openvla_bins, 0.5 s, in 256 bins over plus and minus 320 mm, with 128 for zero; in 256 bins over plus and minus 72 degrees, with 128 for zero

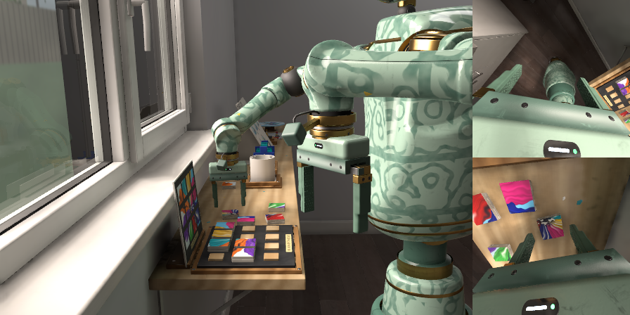R -20 134 1529, 4 98 20, -100 5 -5, 70. L 145 84 767, 5 98 20, -50 -15 85, 110. Base. Camera 480, -4 -98 -20

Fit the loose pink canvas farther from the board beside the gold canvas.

128 138 129 128 128 128 163 128 128 128 128 128 128 255 128 128 128
